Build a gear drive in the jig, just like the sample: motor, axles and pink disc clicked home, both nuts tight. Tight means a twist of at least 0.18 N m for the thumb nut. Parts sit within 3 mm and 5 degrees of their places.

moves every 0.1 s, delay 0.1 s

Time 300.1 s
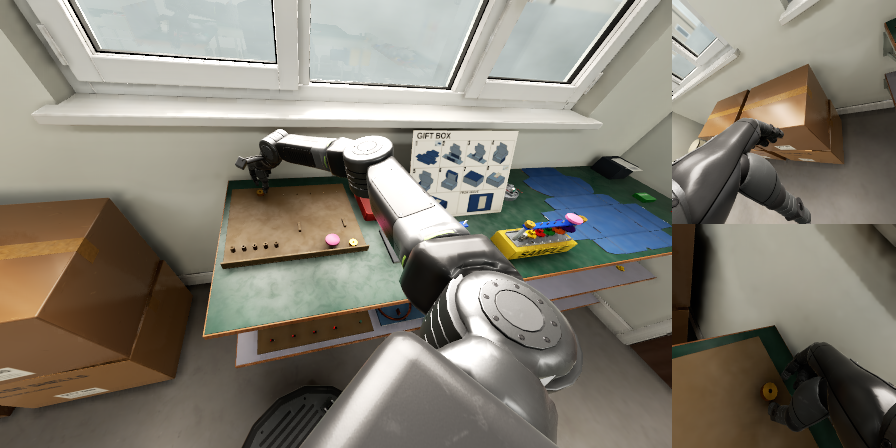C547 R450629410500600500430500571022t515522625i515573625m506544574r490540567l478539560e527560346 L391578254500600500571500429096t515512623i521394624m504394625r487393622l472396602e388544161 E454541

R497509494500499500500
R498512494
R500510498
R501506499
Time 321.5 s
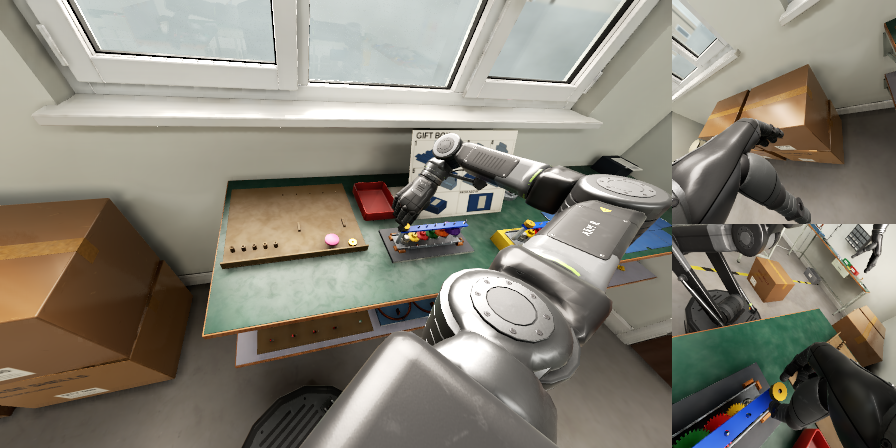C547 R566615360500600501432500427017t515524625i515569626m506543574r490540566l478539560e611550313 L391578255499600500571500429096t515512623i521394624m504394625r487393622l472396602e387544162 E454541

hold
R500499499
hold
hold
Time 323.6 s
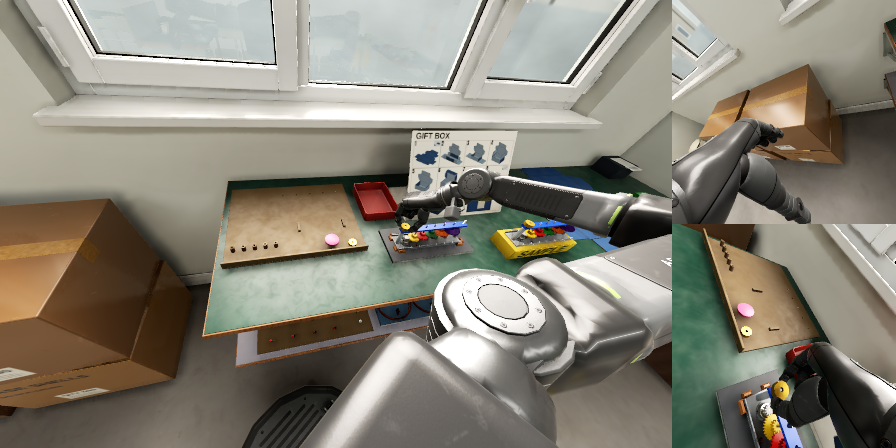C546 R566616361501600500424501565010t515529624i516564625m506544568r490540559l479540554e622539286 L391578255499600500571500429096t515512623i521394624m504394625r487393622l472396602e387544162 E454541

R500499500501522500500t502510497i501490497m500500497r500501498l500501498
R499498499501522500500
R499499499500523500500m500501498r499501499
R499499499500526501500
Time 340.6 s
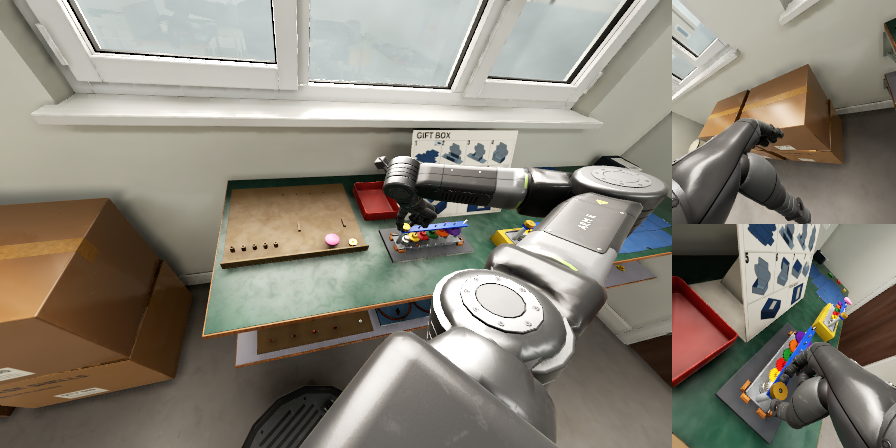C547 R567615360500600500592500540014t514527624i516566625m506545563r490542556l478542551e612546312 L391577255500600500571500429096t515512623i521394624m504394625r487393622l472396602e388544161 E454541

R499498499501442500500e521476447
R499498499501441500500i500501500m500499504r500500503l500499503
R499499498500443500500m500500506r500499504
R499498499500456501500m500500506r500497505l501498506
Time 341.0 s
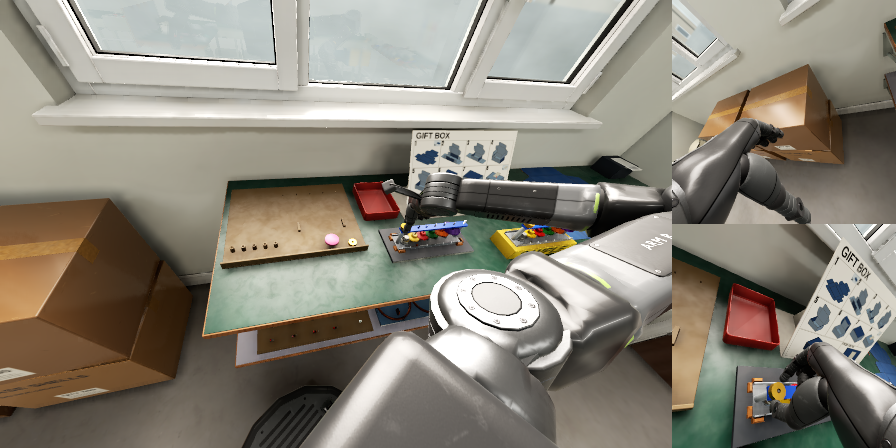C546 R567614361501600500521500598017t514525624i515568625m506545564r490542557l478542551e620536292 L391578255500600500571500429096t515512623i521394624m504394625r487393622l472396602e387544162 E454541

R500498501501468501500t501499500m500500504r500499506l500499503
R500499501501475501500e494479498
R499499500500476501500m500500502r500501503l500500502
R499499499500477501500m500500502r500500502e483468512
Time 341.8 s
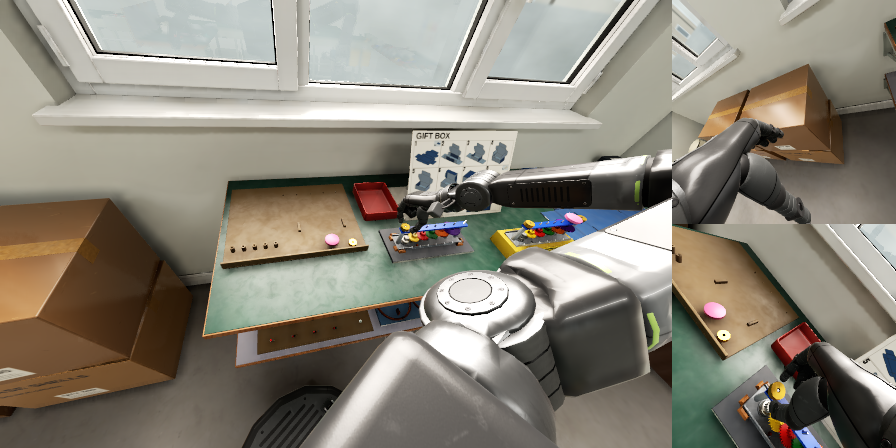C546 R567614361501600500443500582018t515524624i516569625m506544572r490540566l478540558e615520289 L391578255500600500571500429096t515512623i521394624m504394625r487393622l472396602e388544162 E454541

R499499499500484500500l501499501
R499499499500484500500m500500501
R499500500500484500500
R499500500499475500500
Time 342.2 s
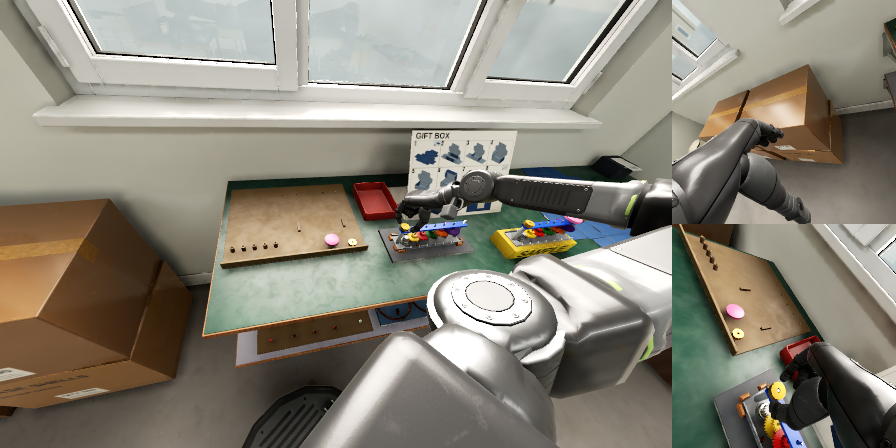C546 R567614361500600501426499567018t515524624i516569625m506544573r490540566l479539560e620532285 L391578255499600500571500429096t515512623i521394624m504394625r487393622l472396602e387544162 E454541

R499499500499462499500
R499499500500452499500
R499499500500445500500
R499500500500442500500
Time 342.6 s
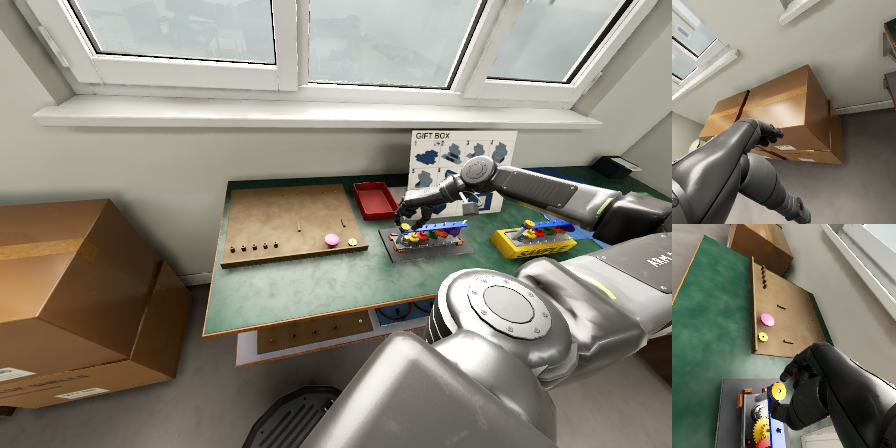C546 R566614361500600500405500533018t515524624i516569625m507544574r490540566l479539560e621545291 L391578255500600500571500429096t515512623i521394624m504394625r487393622l472396602e387544162 E454541

R499502500500443499500
R500504500500443499500
R500504500500442499500
R500503500500450498500
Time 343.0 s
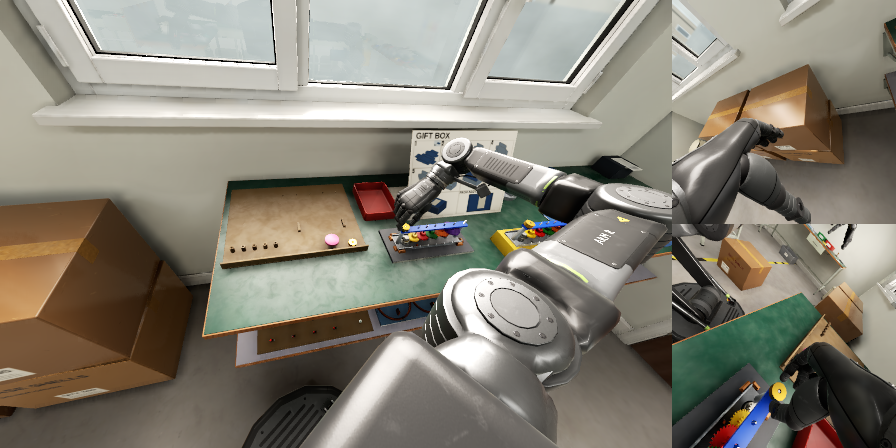C547 R566615360499600501417500444018t515524624i516569625m507544574r490540566l479539560e614550309 L391578255499600500571500429096t515512623i521394624m504394625r487393622l472396602e387544162 E454541

R500502499500472498500
hold
hold
hold
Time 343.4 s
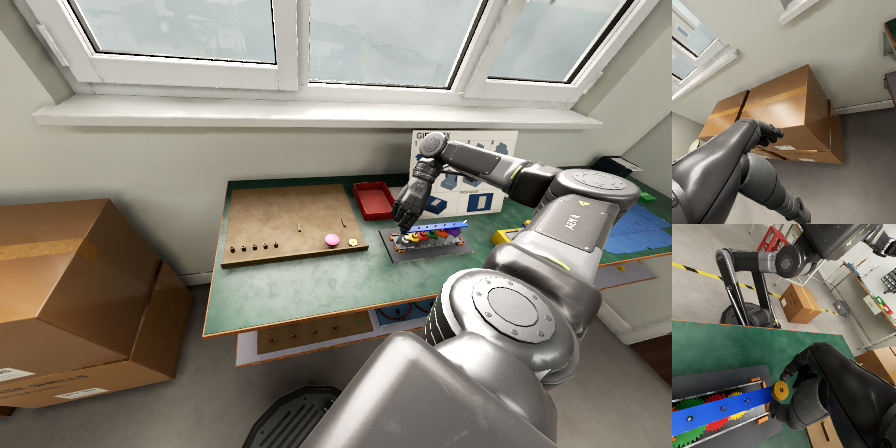C547 R567616360500600501451500413018t515524624i516569625m507544574r490540566l479539560e608551317 L391578255500600500571500429096t515512623i521394624m504394625r487393622l472396602e388544161 E454541

R499499500
Rt500502500i500499500
Rt500505500i500496500
R499499499499502500500
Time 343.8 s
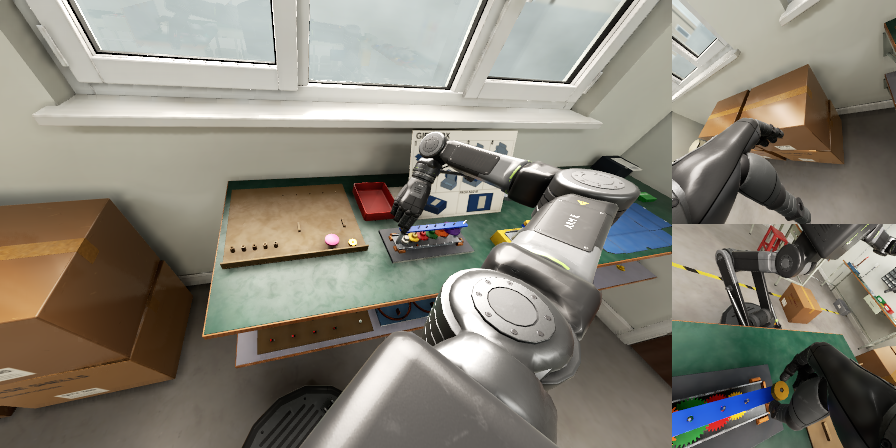C547 R567616360500600501451501413017t515524624i516569625m507544574r490540566l479539560e608551317 L391578255500600500571500429096t515512623i521394624m504394625r487393622l472396602e387544162 E454541

R499499499499503500500t500501500i500499500
R499499500500504500500t500505499i500495499m500500499r500500499l500500499
R500499500500519499500t501510498i501492498m500500497r500500497l500500497
R500499499500538499500t501511497i501490497l501500497
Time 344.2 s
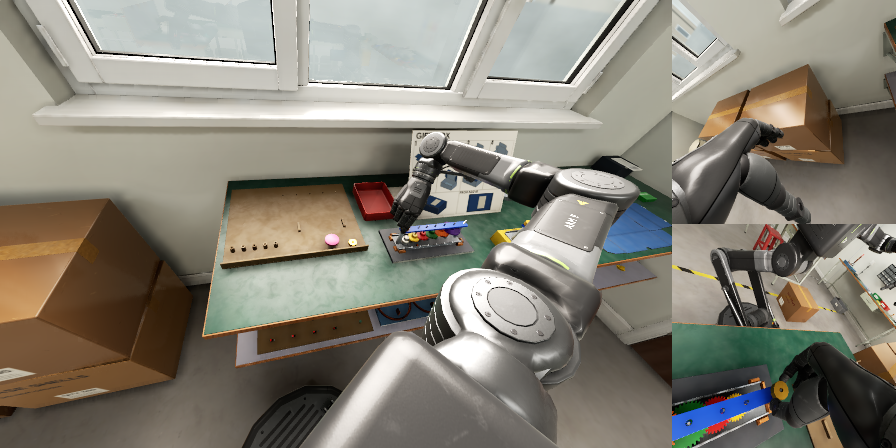C547 R566616360500600500448500414013t515527625i516566625m507544574r490540566l479539560e608551317 L391578255500600500571500429096t515512623i521394624m504394625r487393622l472396602e387544162 E454541

R500499498501549500500i501490497m500500497r500500497e523496466
R500499499501552500500t502511497i501489497m500500497r500500497l501501497
R499499499501552501500m500500497
R499499499501552501500m500500497r500500497
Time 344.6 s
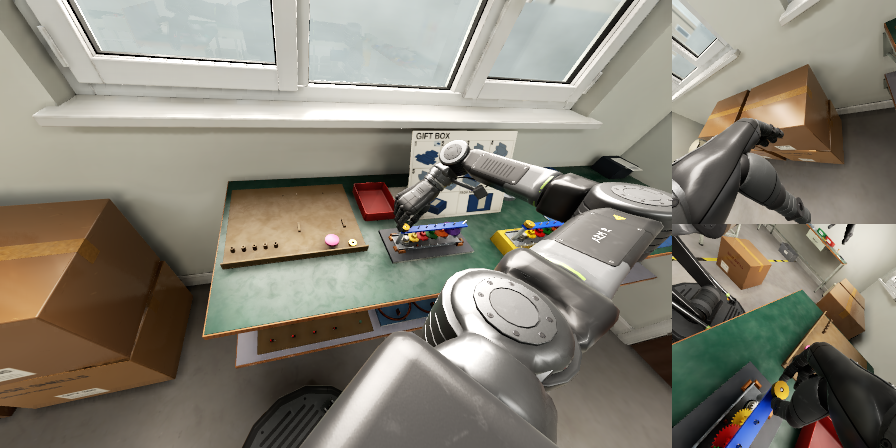C546 R566616361501600500407501463010t514529624i516564625m507544570r490540562l479539556e615549305 L391578255499600500571500429096t515512623i521394624m504394625r487393622l472396602e387544162 E454541

R499499499500553500500m500500497r500500497l500500498
R500498499500553500500
R500498499501545500500m500500497r500501498l500500498
R499499499501537500500
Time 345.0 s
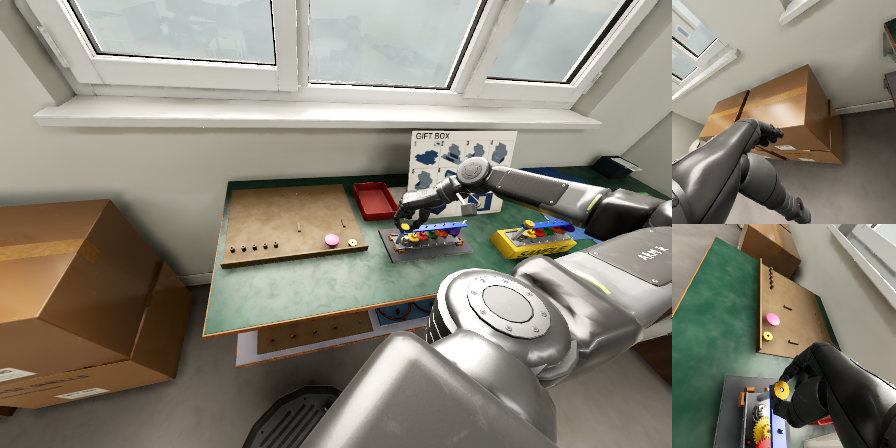C546 R566616361501600499404501527010t514529624i515564625m507544567r491540559l479540554e621542290 L391578255499600500571500429096t515512623i521394624m504394625r487393622l472396602e387544162 E454541

R499499500501531500500m500500497r499501499l500501499
R500499500501528500500
R499499500501521500500m500501498r499501499l500501499
R499499500501515500500e479465514
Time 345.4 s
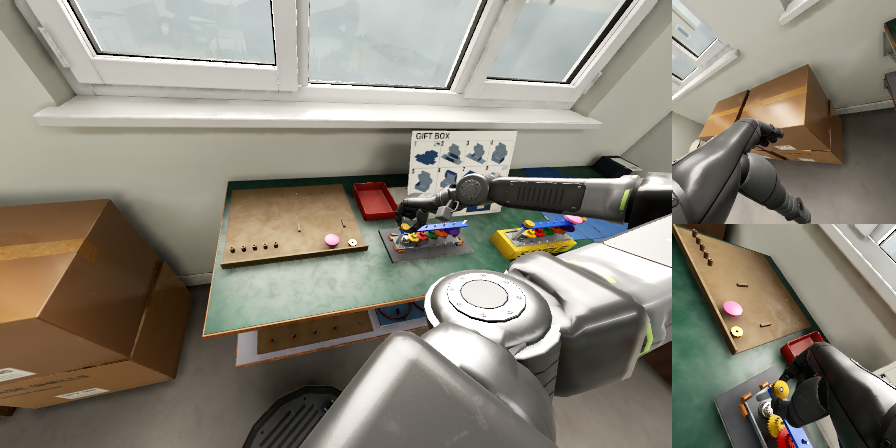C546 R566616361500600499431501572010t515529624i515565625m507544564r490541557l479540552e617526289 L391578255499600500571500429096t515512623i521394624m504394625r487393622l472396602e387544162 E454541

R498499499500512500500e485478510
R498499499499511500500r500502499l500501499e495493502
R499499499500512500500e508510493
R500499500500513500500
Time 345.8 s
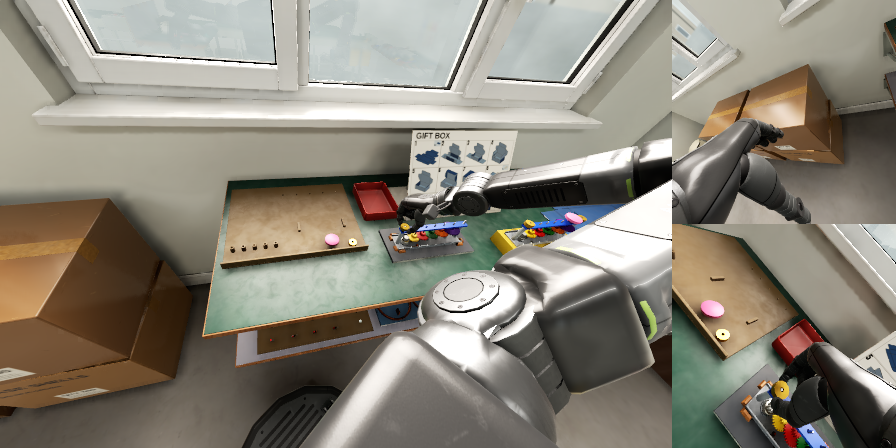C547 R566616360501600499450501586011t514529624i515565625m507545562r490542557l478541551e612515293 L391578255499600500571500429096t515512623i521394624m504394625r487393622l472396602e387544162 E454541

R500499500500513500500
R500499500500515500500
R499499499500527500500
R499499500500542499500
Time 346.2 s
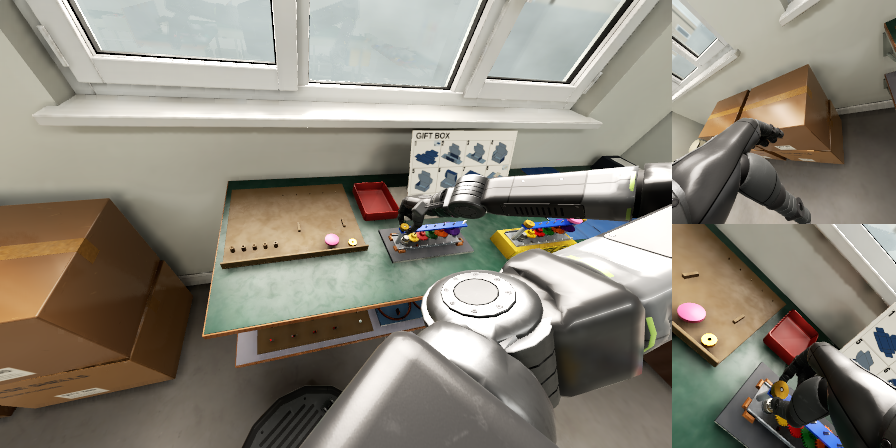C546 R566616361500600500468500595011t515529624i515565625m507545562r490543556l478542551e617524289 L391578255499600500571500429096t515512623i521394624m504394625r487393622l472396602e387544162 E454541

R499499501500551499500
R499499500500552500500
R499499500500552499500
R499499500500552499500
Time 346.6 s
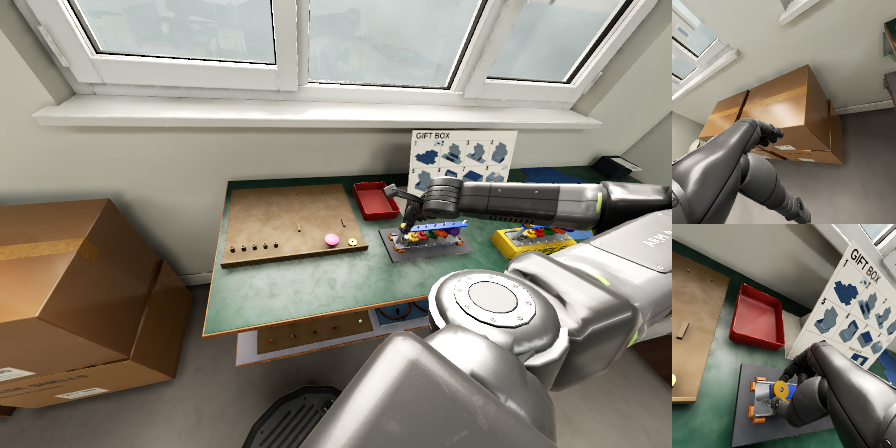C546 R566616361499600500534500594011t515529624i515565625m507545562r490543556l478542551e618537296 L391578255499600500571500429096t515512623i521394624m504394625r487393622l472396602e387544162 E454541

R499499500500553499500
R500499499499552499500
R500499499499553499500
R499499499499550499500
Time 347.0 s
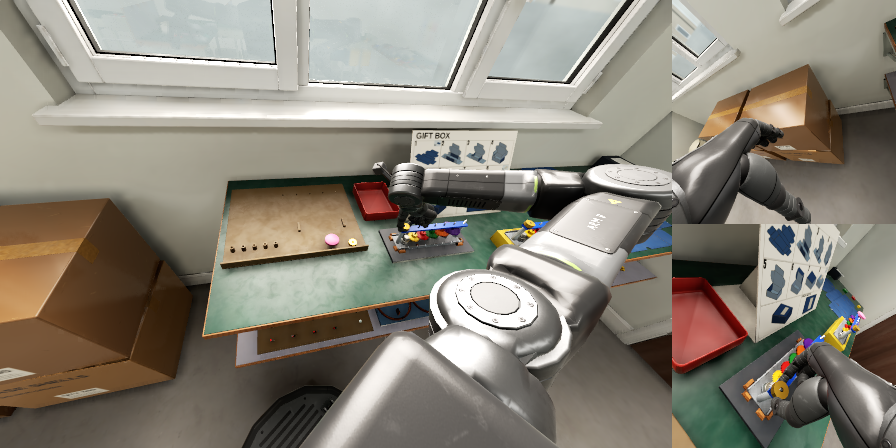C547 R567616361500600501584500554011t515529624i515564625m507545562r490543556l478542551e611546313 L391578255499600500571500429096t515512623i521394624m504394625r487393622l472396602e387544162 E454541

R499499499499534500500
hold
R500499499499503500500
hold
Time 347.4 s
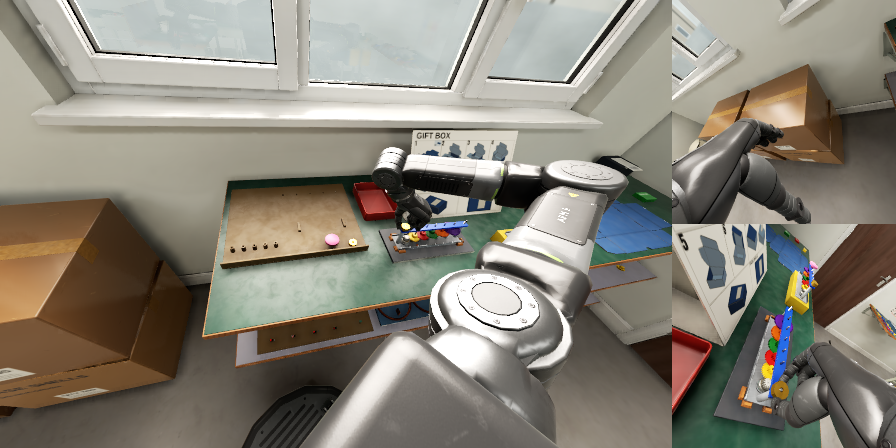C547 R567616361500600500600500499011t514529624i515564625m507545562r490543556l478542551e605550321 L391578255500600500571500429096t515512623i521394624m504394625r487393622l472396602e388544161 E454541

R499499499
Rt503509498i501492498
R500499499500498500500t501503499i500497499
R500498499500494500500t500499500i500501500
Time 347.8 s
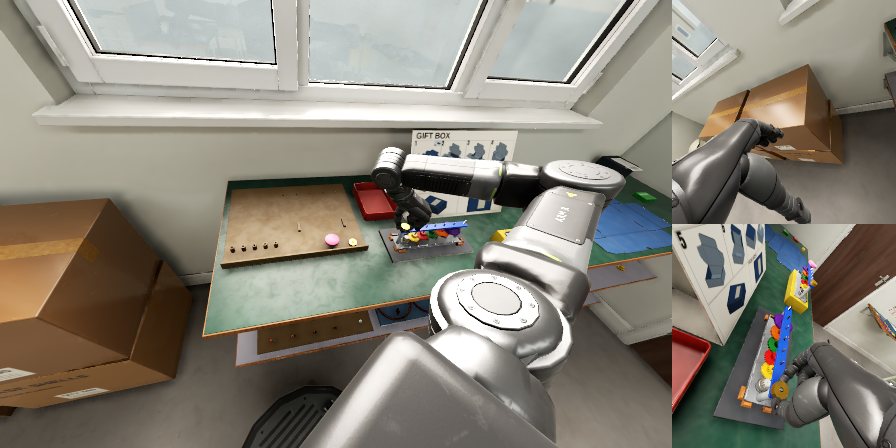C547 R567616361500600500600500498011t515529624i515564625m507545562r490543556l478542551e604550321 L391578255500600500571500429096t515512623i521394624m504394625r487393622l472396602e387544162 E454541

R500497499500476500500i500501500
R500496499500456500500t499498500i500502500e520489475
R500494499500444500500i500502500e526484463
R499494499500442501500t499498500e527479455
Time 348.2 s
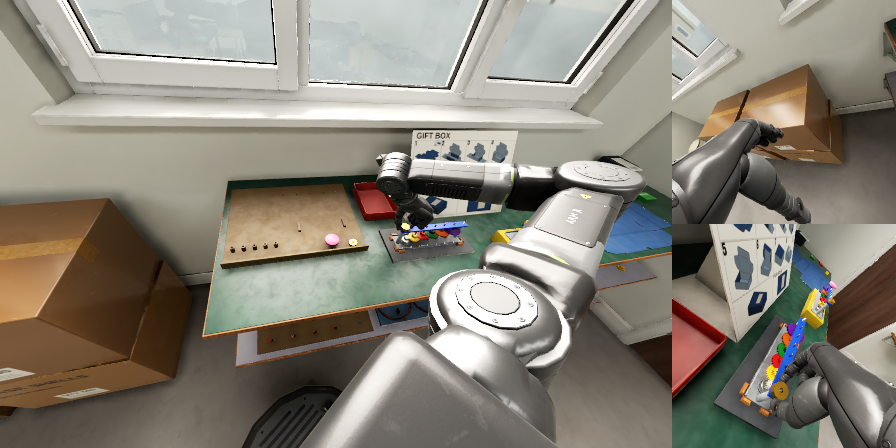C547 R567615361501600500595500532014t515527624i515566625m507545562r490543556l478542551e609547316 L391578255500600500571500429096t515512623i521394624m504394625r487393622l472396602e388544161 E454541

R499496499500440500500t500498500m500499503r500499502l500499502e526474448
R499497499500441500500i500501500m500498507r500497504l500499503e521474447
R499498499500443501500t501499500m500499508r500498506l501498506
R500499499500446501500i500501500m500499507r500499504l500499504
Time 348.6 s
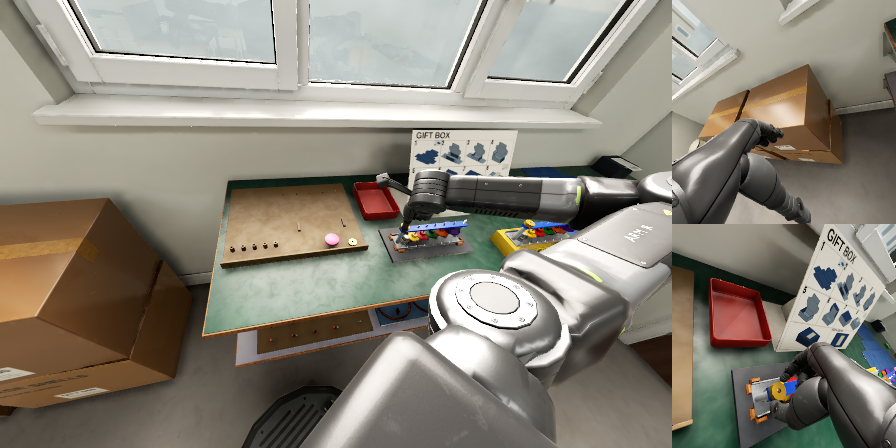C547 R566614361501600499539500592017t514525624i515568625m507544565r490542558l478541552e618538297 L391577255500600500571500429096t515512623i521394624m504394625r487393622l472396602e387544162 E454541

R500499499500457501500m499500505
R500498500501472501500m499500502r500500502l500500502
R500498501501482501500m500500502r500500502
R500499500500485501500r500500502
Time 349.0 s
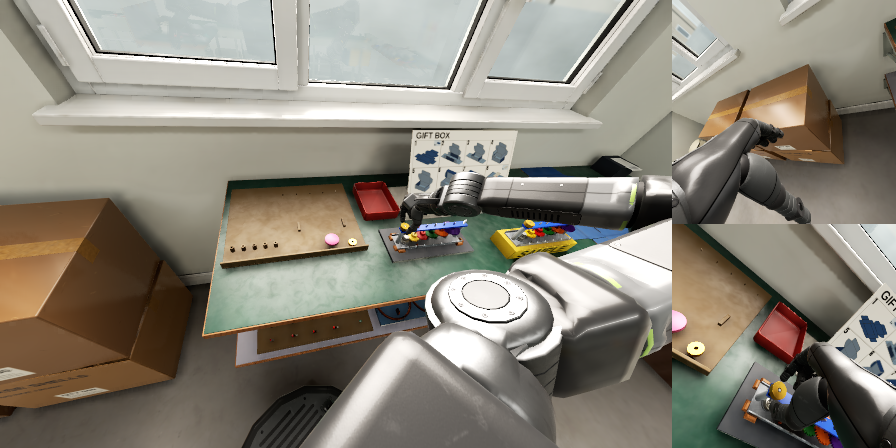C546 R566614361501600499482501598017t515524624i515569625m506543572r490541562l478540556e619528287 L391577255499600500571500429096t515512623i521394624m504394625r487393622l472396602e387544162 E454541

R500500500500486501500r500500502l501500501e493484504
R500499500500486501500m500501501r500500502l501500501
R499499500500485500500e487478510
R499499500500485500500r500500501l500499501e490485509
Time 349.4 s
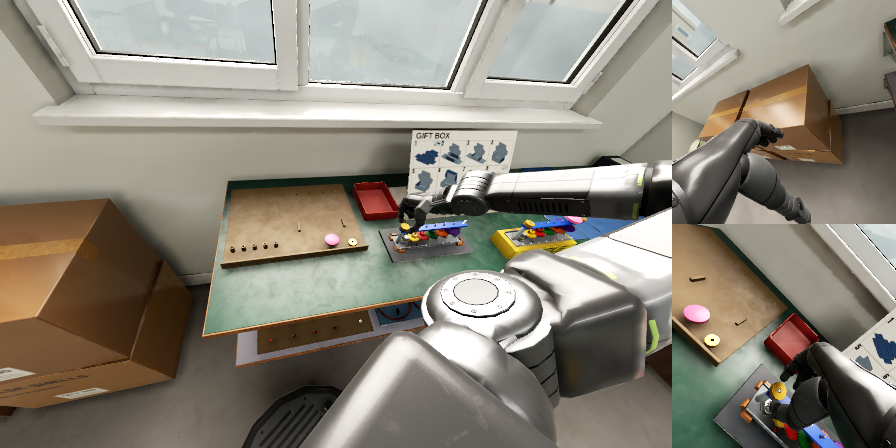C546 R566614361500600500458500591017t515524624i515569625m507543574r490540565l479540558e616520288 L391578255499600500571500429096t515512623i521394624m504394625r487393622l472396602e387544162 E454541

R500499501500484500500e504508498
R500499501500483500500
R499500499500481500500
R499499499500480500500
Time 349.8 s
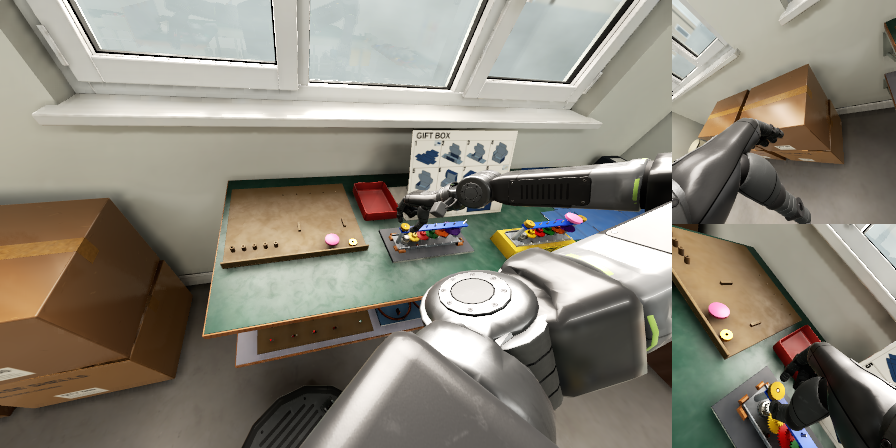C547 R567614361500600500439501579017t515524624i515569625m507544574r490540566l478539559e617522288 L391578255500600500571500429096t515512623i521394624m504394625r487393622l472396602e388544162 E454541

R499499499500480500500
R499499499500480500500
R499500500500471500500
R499500500500458499500
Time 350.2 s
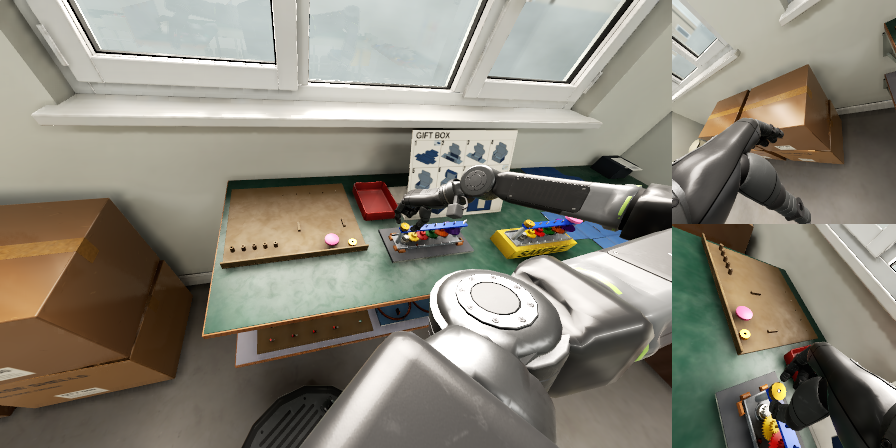C547 R566614361500600500419500558017t515524624i515569625m507544574r490540566l478539559e621536286 L391577255500600500571500429096t515512623i521394624m504394625r487393622l472396602e387544162 E454541

R499499500500448500500
R499499500499444500500
R499500500499442499500
R499502500500441499500
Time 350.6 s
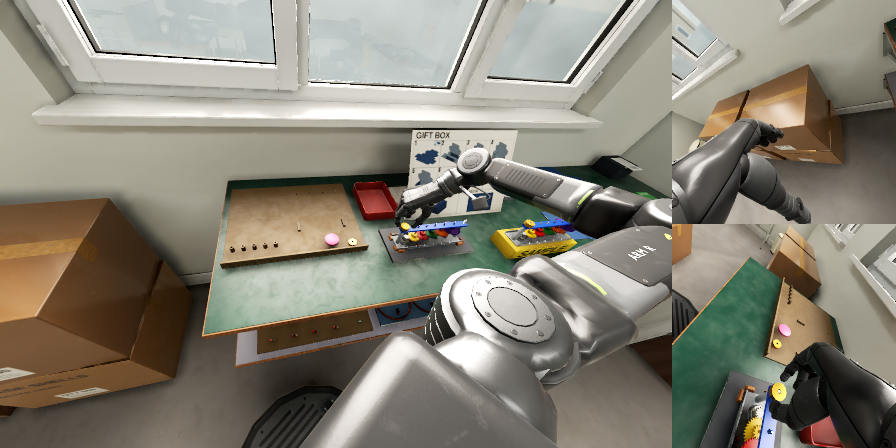C547 R566614360500600500400500493017t515524624i515569625m507544574r490540566l478539559e619547297 L391577255499600500571500429096t515512623i521394624m504394625r487393622l472396602e387544162 E454541

R500504500500441499500
R500505500500441499500
R500503500499455499500
R500501500499476499500
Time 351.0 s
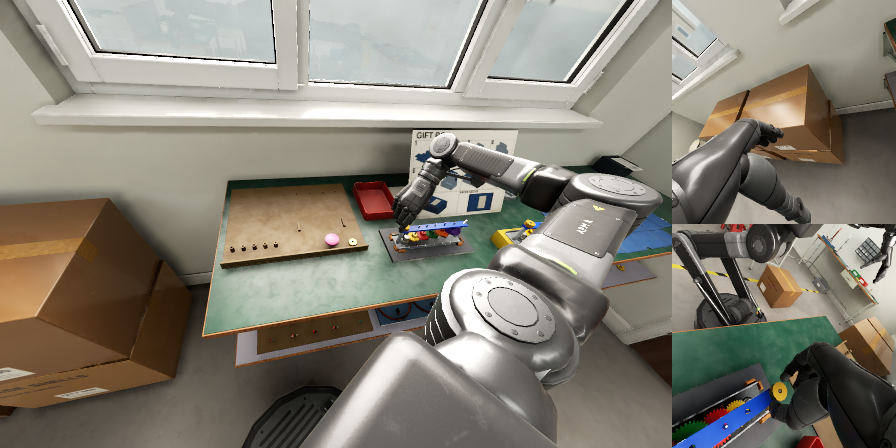C547 R566615360499600501440500420017t515524624i515569625m507544574r490540566l478539559e609551315 L391577255499600500571500429096t515512623i521394624m504394625r487393622l472396602e387544161 E454541

hold
hold
hold
hold
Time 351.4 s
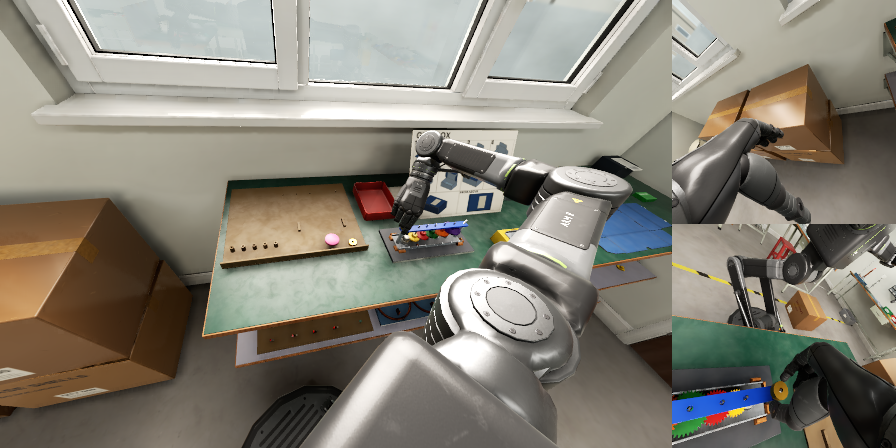C547 R567615360499600500458499409017t515524624i515569625m507544574r490540566l478539559e606551319 L391577255500600500571500429096t515512623i521394624m504394625r487393622l472396602e387544162 E454541

R499500499501501499500t500502500i500498500
R500500498501502499500t500504500i500496500
R500499498500503499500t500504500i500496500
R500499499500503500500t500501500i500499500
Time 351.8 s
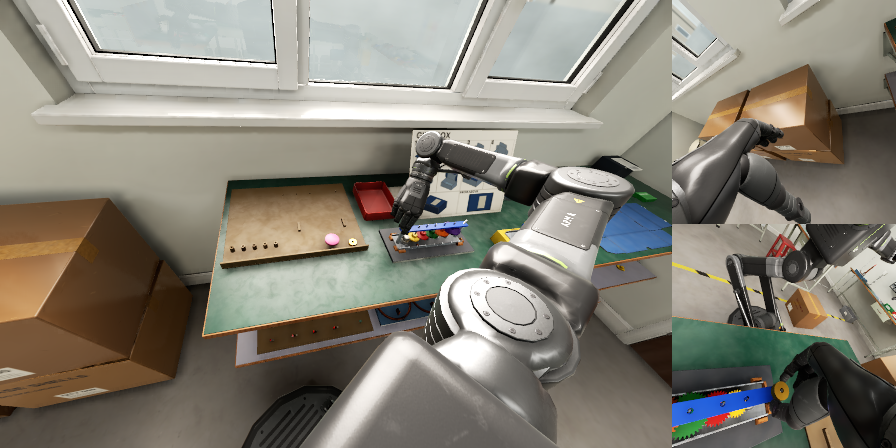C547 R567616360501600500457501410015t515526624i515568625m507544574r490540566l478539559e607551319 L391577255500600500571500429096t515512623i521394624m504394625r487393622l472396602e387544162 E454541

R499499500500503500500t501504499i501496499m500500499r500500499l501500499
R500499499500506500500t501509498i501492498m500500497r500500497l501500497
R500499499500523500500t501511497i501489497
R500498499501541500500m500500497r500500497
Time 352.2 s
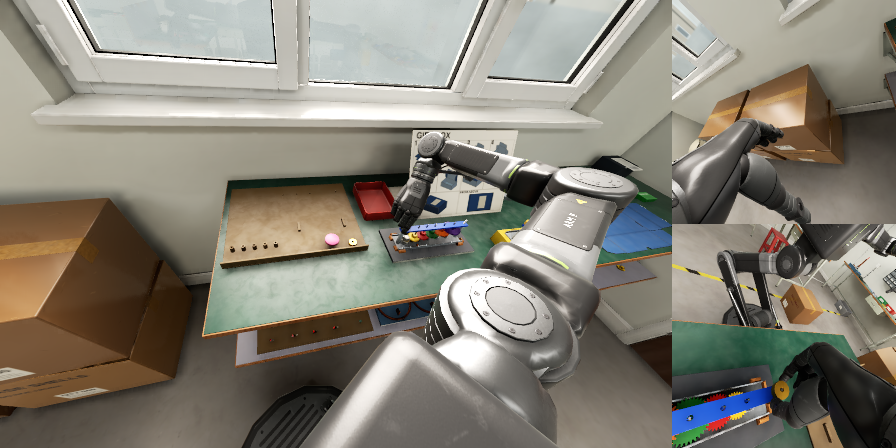C547 R567616360501600500452500413011t515528624i516565625m507544573r490540565l479539558e607551318 L391577255500600500571500429096t515512623i521394624m504394625r487393622l472396602e387544162 E454541

R500498499501550500500t502510498m500500497r500500497l501501497
R499498499501553500500m500500497
R499498499501553501500m500500497r500500497
R499498499501553501500m500500497r500501497l500500498e519489458
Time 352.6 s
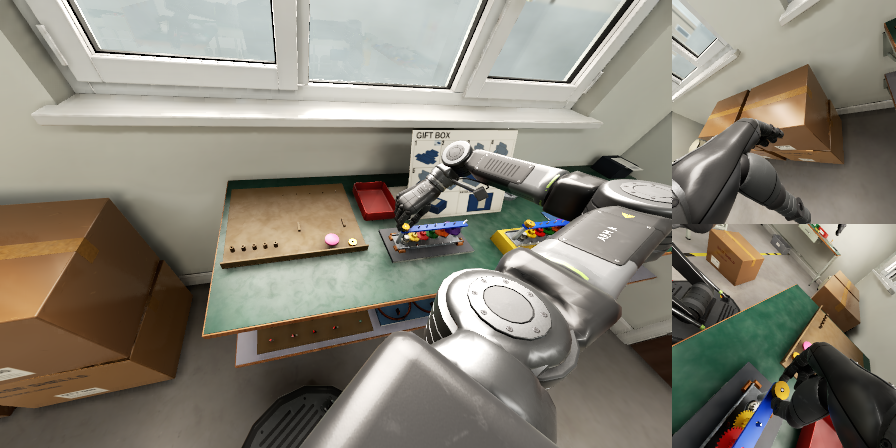C547 R566616360502600500405502469011t514529624i515564625m507544569r490540561l479540554e615547306 L391577255500600500571500429096t515512623i521394624m504394625r487393622l472396602e387544162 E454541

R500499499501553501500
R499499500501551500500m500500497r500501497l500500498
R499498499501545500500
R500498500501538500500
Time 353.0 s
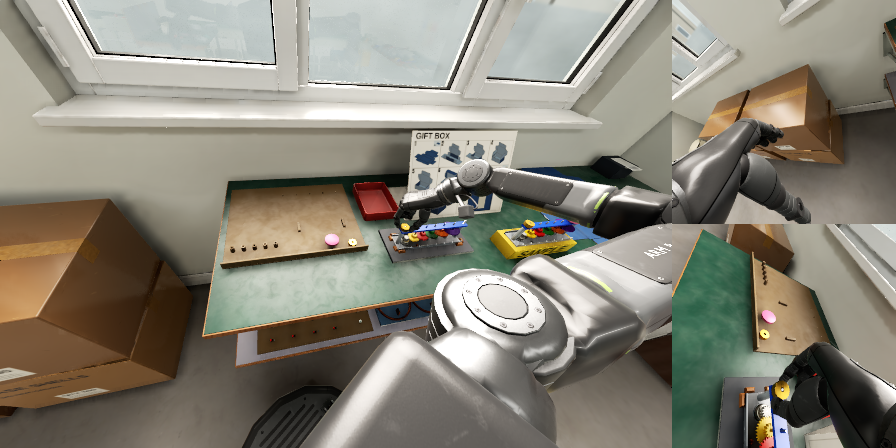C546 R566616361501600499409502541010t514529624i515565625m507544565r490541557l479540552e621541291 L391578255499600500571500429096t515512623i521394624m504394625r487393622l472396602e387544162 E454541

R500499500501533500500m500501498r499501499l500501499
R499498500501521500500
R499498500501509501500
hold
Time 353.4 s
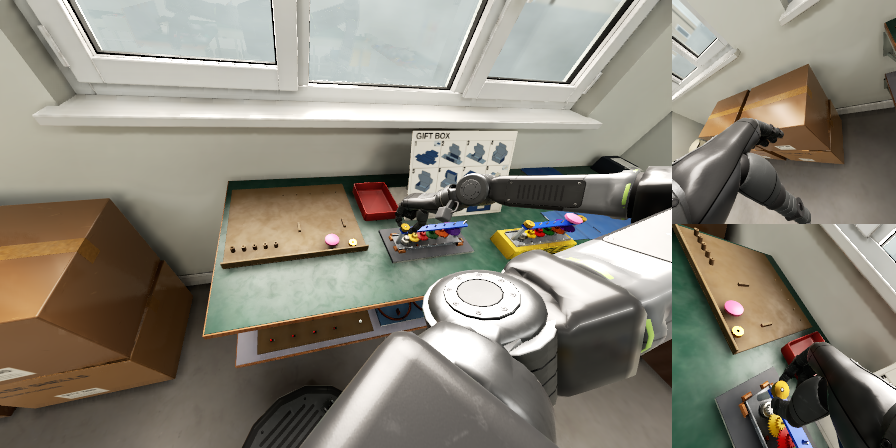C546 R567616361501600500431501573011t514529624i515565625m507545563r490542556l478541551e618526289 L391578255500600500571500429096t515512623i521394624m504394625r487393622l472396602e388544162 E454541

hold
Rt502508498i501492498r500501499l500501500
Rt501503499i501496499
Rt500499500i500501500r500499500l500499500
Rt500499500r500499500l500499500
Rt500498500i500502500
R499499499t500498500i500502500
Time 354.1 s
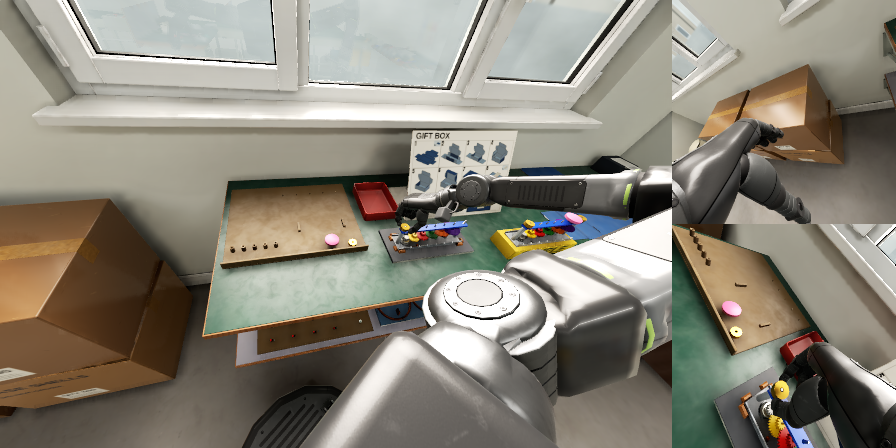C546 R566616361500600500432500573013t514528624i515566625m507545563r490541556l478541551e617525289 L391578255499600500571500429096t515512623i521394624m504394625r487393622l472396602e387544162 E454541

Rt500495500i500505500m500500501r500500501l501500501
Rt501493500i500507500m500499505r500498503l501498502
Rm500498507r500499505l501499505
Rt501496500m500498508
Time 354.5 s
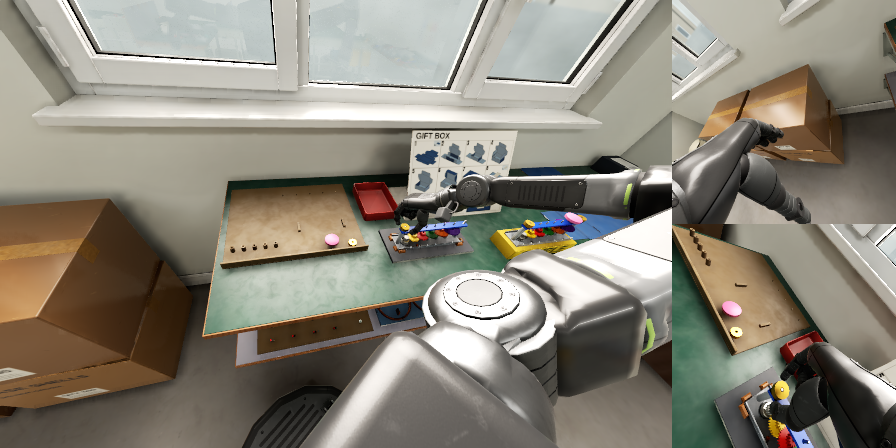C546 R566616361500600500432500573022t514522624i516572625m507544566r490540558l478539552e617525289 L391578255499600500571500429096t515512623i521394624m504394625r487393622l472396602e387544162 E454541

Rm499500506r500502505l500500503
R499496500r500501504l500500502
R499492500i499500500m500501502
R499493500r500500502l501500502
